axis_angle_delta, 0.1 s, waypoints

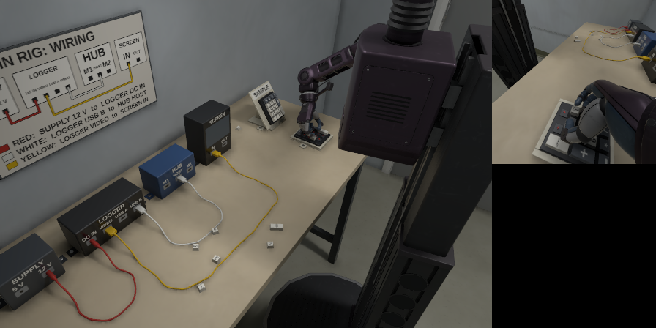R 229 -376 40, -53 3 -85, 29 95 -14, 16, tips 14 19 90, 14 60 91, 5 36 62, -8 34 55, -18 33 50. Base. Camera 74 677 730, 29 -72 -63, -92 -38 0

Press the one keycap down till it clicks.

position: 0.0 0.0 0.0; rotation: 0.96 -0.25 0.14 0.5; thumb: 0.0 0.0 0.0; index: 0.1 0.1 0.1; middle: 0.0 0.0 0.0; ring: 0.0 0.0 -0.1; little: 0.0 0.0 0.0
base: 0.0 0.0 0.0
